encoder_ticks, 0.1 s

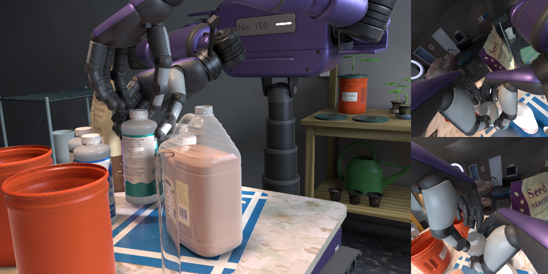R joints 86 -4 -89 78 25 -105 160, 926 101 225, 70 24 -67, 33 -94 1, 72, tips 23 33 218, 36 132 220, 7 131 220, -22 125 213, -48 129 191. L joints 92 19 -68 56 101 -78 -42, 934 108 294, 0 -1 -100, -23 97 -1, 54, tips 29 -42 217, 37 -122 219, 6 -121 219, -22 -122 213, -48 -125 191. Torso joints 414. Camera 1529 767 386, -77 -60 -21, -61 79 -4
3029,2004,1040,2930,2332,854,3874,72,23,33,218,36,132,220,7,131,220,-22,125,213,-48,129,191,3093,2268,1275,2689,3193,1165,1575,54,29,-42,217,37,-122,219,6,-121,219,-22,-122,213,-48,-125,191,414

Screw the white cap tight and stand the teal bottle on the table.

3018,1971,1043,2881,2327,825,3896,57,29,68,210,36,111,215,7,119,216,-22,125,213,-48,129,191,3115,2264,1289,2658,3198,1134,1562,53,28,-42,218,37,-121,219,7,-122,219,-21,-122,213,-48,-126,191,415
